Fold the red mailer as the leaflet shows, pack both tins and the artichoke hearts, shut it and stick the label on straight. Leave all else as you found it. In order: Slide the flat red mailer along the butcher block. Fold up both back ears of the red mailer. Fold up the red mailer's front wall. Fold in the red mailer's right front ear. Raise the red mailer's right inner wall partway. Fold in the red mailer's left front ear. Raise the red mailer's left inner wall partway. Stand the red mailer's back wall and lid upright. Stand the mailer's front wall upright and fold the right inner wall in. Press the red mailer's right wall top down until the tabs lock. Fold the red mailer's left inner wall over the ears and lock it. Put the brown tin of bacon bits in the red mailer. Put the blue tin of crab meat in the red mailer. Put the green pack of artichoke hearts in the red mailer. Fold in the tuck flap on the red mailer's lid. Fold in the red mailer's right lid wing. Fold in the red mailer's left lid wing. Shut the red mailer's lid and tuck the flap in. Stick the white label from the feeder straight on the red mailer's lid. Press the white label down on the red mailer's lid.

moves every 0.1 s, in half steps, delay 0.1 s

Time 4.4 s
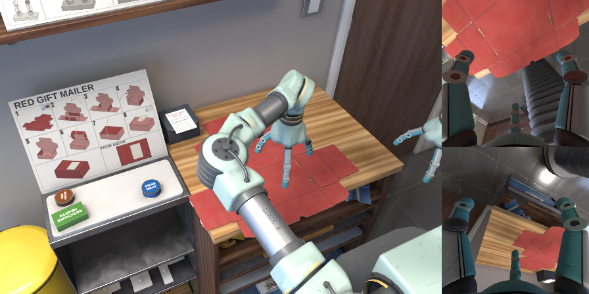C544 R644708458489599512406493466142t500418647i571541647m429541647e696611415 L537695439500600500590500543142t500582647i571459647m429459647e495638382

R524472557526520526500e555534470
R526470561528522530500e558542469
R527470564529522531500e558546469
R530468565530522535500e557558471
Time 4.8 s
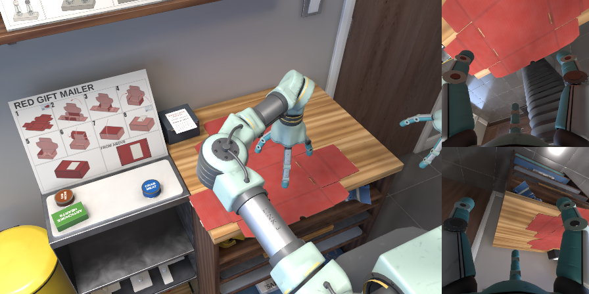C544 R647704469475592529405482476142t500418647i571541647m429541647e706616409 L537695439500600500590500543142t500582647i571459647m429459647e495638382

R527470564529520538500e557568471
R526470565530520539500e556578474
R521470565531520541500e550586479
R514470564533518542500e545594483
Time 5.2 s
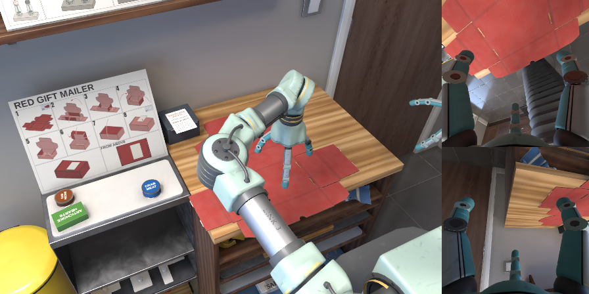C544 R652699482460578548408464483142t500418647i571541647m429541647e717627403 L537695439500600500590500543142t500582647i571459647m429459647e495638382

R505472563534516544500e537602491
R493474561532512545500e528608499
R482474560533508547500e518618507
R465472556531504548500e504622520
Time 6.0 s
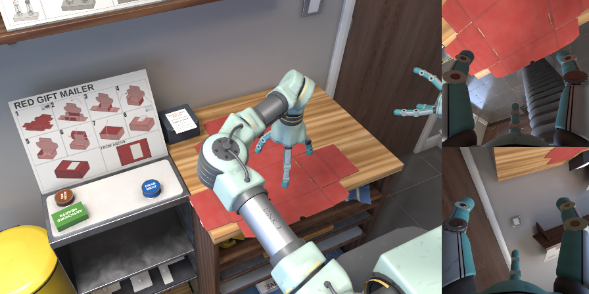C544 R643687505435525572438428469142t500418647i571541647m429541647e723663404 L537695439500600500590500543142t500582647i571459647m429459647e495638382

R406438535531488548500e440578563
R413438526529484542500e441560560
R419444515524480536500e445542554
R416450501519474529500e443530555
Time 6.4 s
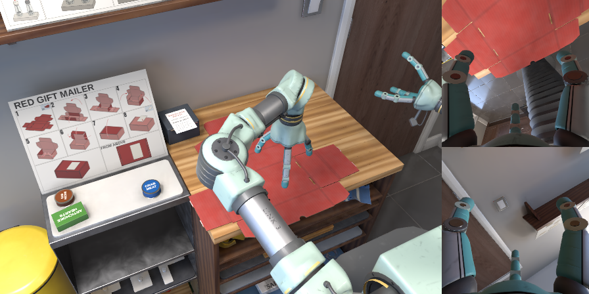C544 R627676511428493569462421452142t500418647i571541647m429541647e715678414 L537695439500600500590500543142t500582647i571459647m429459647e495638382

R408456489516468523500e441518555
R404462478514462518500e440512554
R400470469512458512500e438508553
R394478460509454505500e434502554
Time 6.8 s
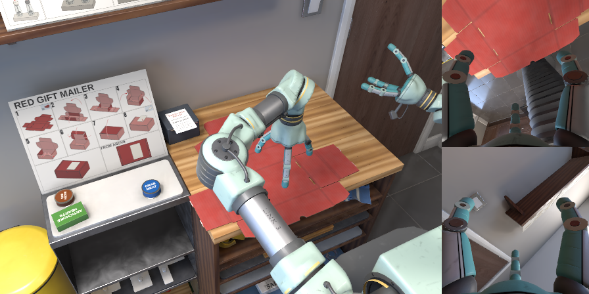C544 R611669510418476552484422439142t500418647i571541647m429541647e705682423 L537695439500600500590500543142t500582647i571459647m429459647e495638382

R391488453506452498500e433494552
R393496448504450490500e431486553
R396506444501450482500e433480548
R402516444498450475500e431476547
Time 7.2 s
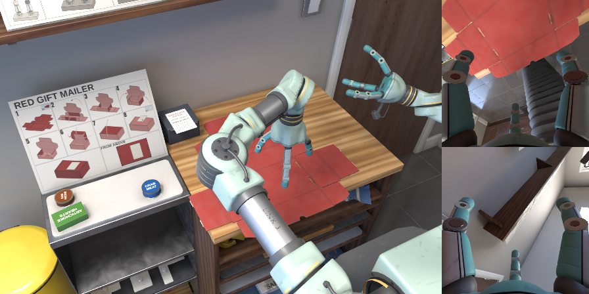C544 R592667501406476525502424435142t500418647i571541647m429541647e695681431 L537695439500600500590500543142t500582647i571459647m429459647e495638382

R409524443495454467500e430474545
R419532447493456462500e429464543
R428538452492462456500e433462537
R439542459492468451500e434458534
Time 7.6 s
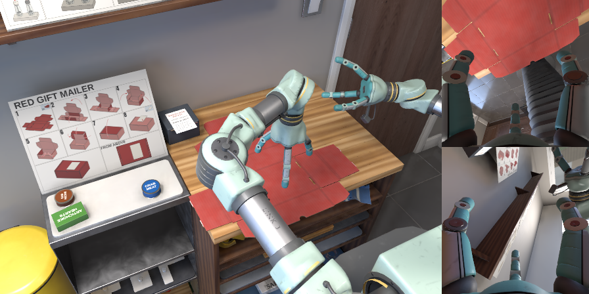C544 R576673491400495498505421439142t500418647i571541647m429541647e684677439 L537695439500600500590500543142t500582647i571459647m429459647e495638382

R451544466492474449500e438458528
R463544474493480447500e439458526
R475544482492484445500e437456525
R485540489494490444500e441454521
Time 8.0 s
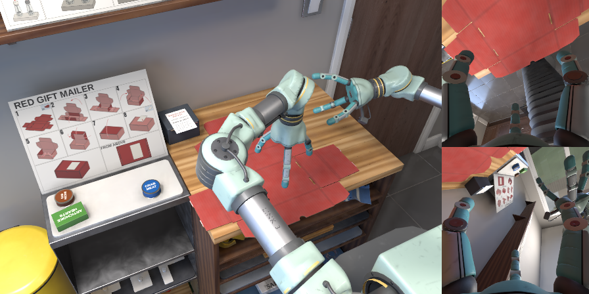C544 R568682486404524482490419442142t500418647i571541647m429541647e674670444 L537695439500600500590500543142t500582647i571459647m429459647e495638382

R493534499494496446500e444450517
R500528504495502448500e449454513
R507524510498506449500e452458510
R512518512499510451500e454460509
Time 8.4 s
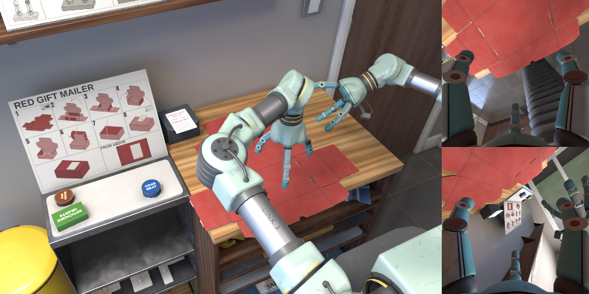C544 R567689486417552479466424445142t500418647i571541647m429541647e666661446 L537695439500600500590500543142t500582647i571459647m429459647e495638382

R515512515500510454500e455460506
R518508516501512461500e460462504
R518502516502514464500e461466506
R520502516502514469500e467474503
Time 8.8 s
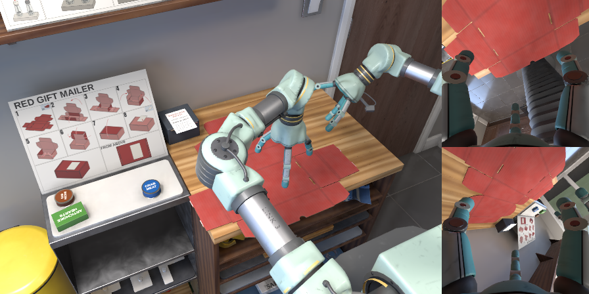C544 R571693490432572484444435448142t500418647i571541647m429541647e660654447 L537695439500600500590500543142t500582647i571459647m429459647e495638382

R517496515502514473500e468476503
R516496513503512477500e474480500
R513494510503510481500
R509492507503508486500
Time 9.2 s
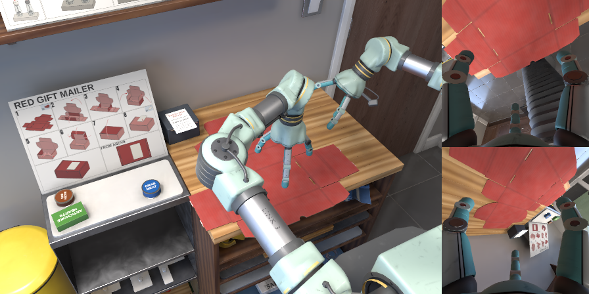C544 R574693493444582490430446453142t500418647i571541647m429541647e656650447 L537695439500600500590500543142t500582647i571459647m429459647e495638382

R508494503501506491500
R504496500
R501496497501502497500
hold
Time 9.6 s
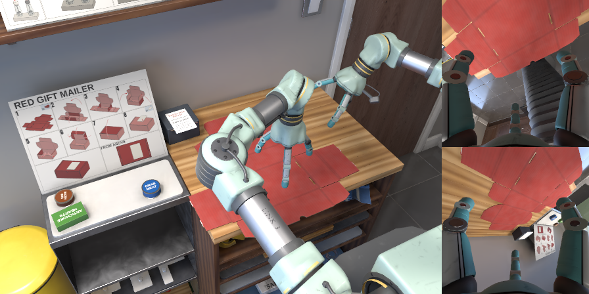C544 R576693494448585492426450455142t500418647i571541647m429541647e655647447 L537695439500600500590500543142t500582647i571459647m429459647e495638382

hold
hold
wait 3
R499496492
hold
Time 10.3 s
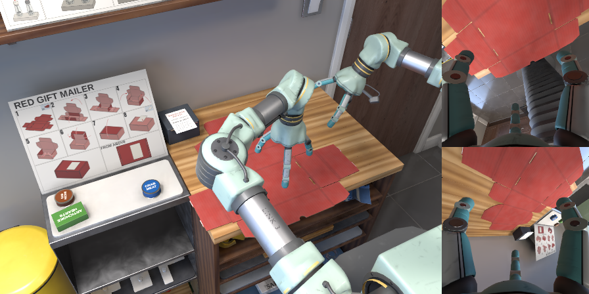C544 R576693494448585492426451455142t500418647i571541647m429541647e655647447 L537695439500600500590500543142t500582647i571459647m429459647e495638382

hold
R499496494
hold
R500496496
L498498496
R500506496e488514503 L498508496e503512503
R498522496e488530503 L498522496e503528503
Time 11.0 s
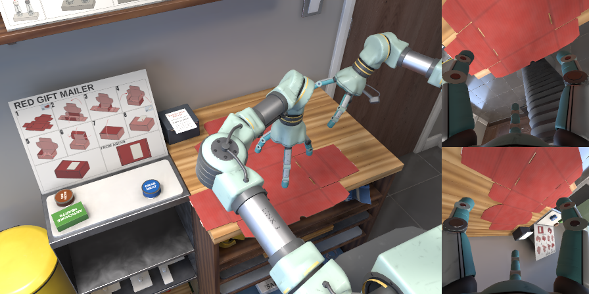C544 R576693494448585492426451455142t500418647i571541647m429541647e655647447 L537695439500600500590500543142t500582647i571459647m429459647e495638382

R498544496e488550503 L498544496e502548504
R498556496e488558503 L498556496e502560504
R498558496e490560502 L499560498e502562504
R500554496e490558502 L501556497e503558503
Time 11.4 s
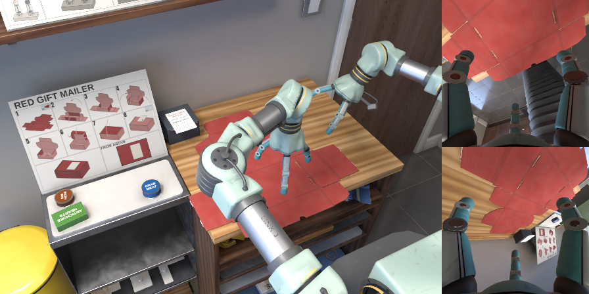C544 R575701494448585492425451455142t500418647i571541647m429541647e655653447 L537703439500600500590500543142t500582647i571459647m429459647e495644382

R500550496e490558502 L500550496e503556503
R500542496e487554501 L500542496e503552503
R500530496e487542501 L498530496e505542502
hold
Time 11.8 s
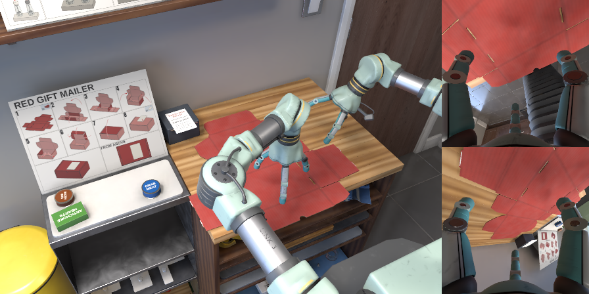C544 R576710494448585492425451455142t500418647i571541647m429541647e655663447 L537712439500600500590500543142t500582647i571459647m429459647e495654382

hold
hold
hold
hold
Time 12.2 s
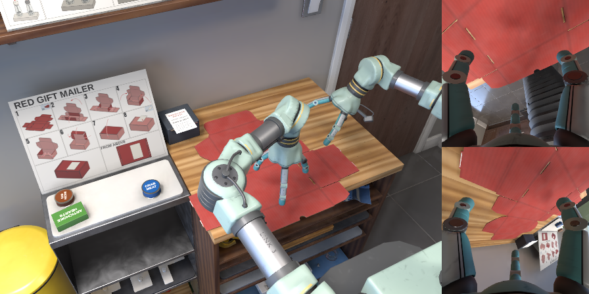C544 R576711494448585492426451455142t500418647i571541647m429541647e655665447 L537713439500600500590500543142t500582647i571459647m429459647e495657382

hold
R497502499t500507500i494496500m506496500 L486500502496478500500t500492500i493504500m507504500
R497506499t500512500i490494500m510494500 L473500507491454499500t500488500i489506500m511506500
R496508502t500511500i490494500m510494500 L462502512487436501500t500489500i490506500m510506500
R496510502t500509499i491495499m509495499 L458502514487432501500t500491500i491505500m509505500
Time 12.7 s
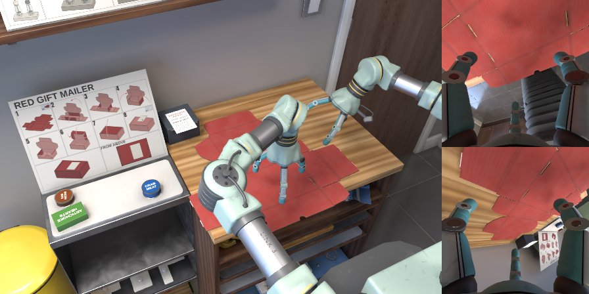C544 R575712494448585492426451455134t500425647i565537647m435537647e655666447 L535713440500600497585501553133t500575647i564463647m436463647e495657382

R496510502t500506500i491495500m509495500 L458502514487434501500t500494500i490506500m510506500
R496510502t500505500i490495500m510495500 L458502514487432499500t500495500i490506500m510506500
R496508502t500505500i490494500m510494500 L460502513488434498500t500495500i491505500m509506500
R496508502t500507500i490494500m510494500 L457502512487432499500t500493500i490506500m510506500
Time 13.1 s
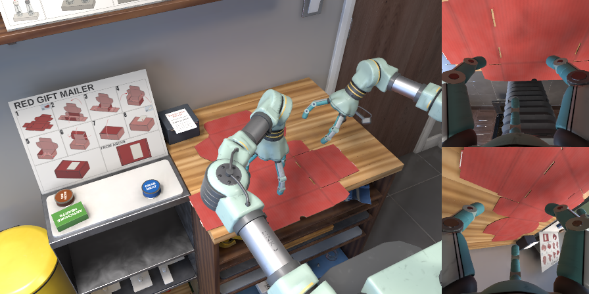C544 R575714495448585492425451455110t500435647i553531647m447531647e654667448 L528714442503599490557507582108t500565647i552470647m448470647e497658384

R498508501t500508500i490494500m510494500 L457502512489434500500t500492500i490506500m510506500
R498510501t500508500i490494500m510494500 L457502512487434499500t500492500i490506500m510505500
R498510501t500508500i490494500m510494500 L460502513488434498500t500492500i490506500m510506500
R496510502t500509500i490494500m510494500 L457504512488432497500t500491500i490506500m511506500
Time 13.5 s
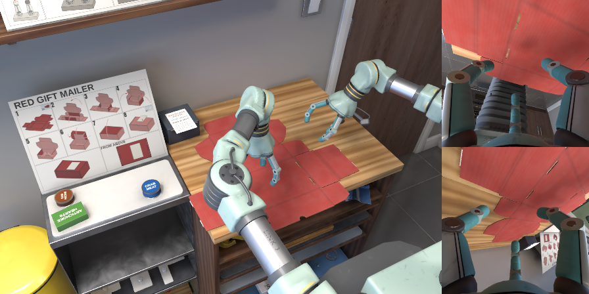C544 R574716496448585492426451455085t500444647i541524647m459524647e653668448 L521715445509598484520514597084t500556647i541476647m459476647e498660385

R496508502t500509500i490495500m510494500 L457506512490432496500t500491500i490506500m510506500
R496508502t500511500i495497500m505497500 L456508510490432496500t500489500i495503500m505503500
R496508502t500512500i496498500m504498500 L459508511491434495500t500488500i496502500m503502500
R496510502t500512500 L458508509492434492500
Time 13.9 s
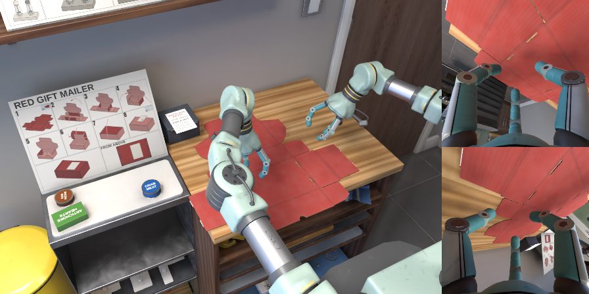C544 R574718497448585492425451455061t500455647i531518647m470517647e651669448 L514716448518597483480521596060t500545647i530483647m470483647e500663387

R498510501t500507499i489493497m511494497 L458510509492434492500t500493498i488507496m512506496
R498510501t500503500i499499500m501500500 L456510508494432492500t500496500i499500500m501500500
R498508501t500501500i501501500 L458512509493434490500
R498508501 L459512506495434489500
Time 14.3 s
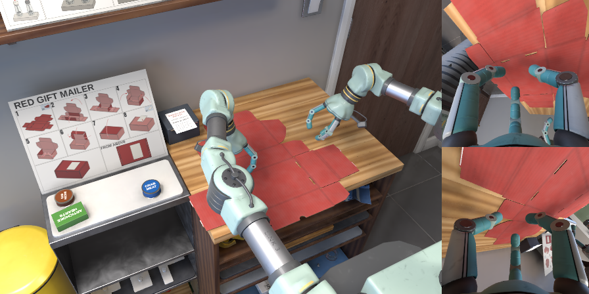C544 R574720498448585492426451455044t500466646i524514646m476514646e650671448 L507718451529595487445527579043t500534646i523487645m476486645e500666388

R496508502 L459512506497434488500
R498510501 L461514506497432488500
R496510502 L460514504499432487500
R498510501 L461516506499432487500
